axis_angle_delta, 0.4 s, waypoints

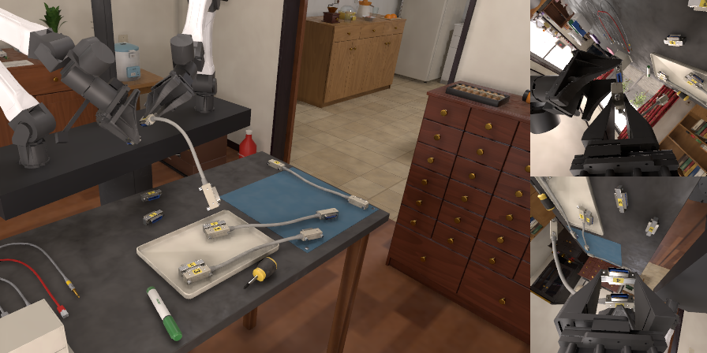R 277 -171 189, 43 60 -67, -90 25 -35, 54. L 267 -105 224, 42 -85 -31, 45 50 -74, 16. Camera 1087 -762 617, -51 73 -46, 79 60 8

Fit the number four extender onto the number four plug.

right position: -0.1 2.0 1.9; rotation: 0.20 -0.67 0.72 5.5; gripper: 4.4
left position: 0.0 0.0 0.0; rotation: -0.48 -0.56 0.67 0.2; gripper: 0.6
